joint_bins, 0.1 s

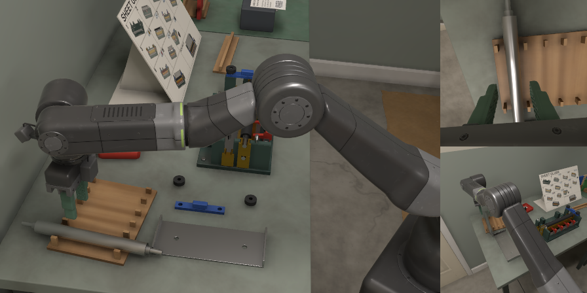R joints -40 64 29 0 87 17, 657 414 110, 0 0 -100, 39 -92 0, 42. Torso joints 438. Base. Camera 2 912 901, 44 -64 -63, -80 -59 5

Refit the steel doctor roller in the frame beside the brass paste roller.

127 127 140 128 118 128 97 128 128 128 128
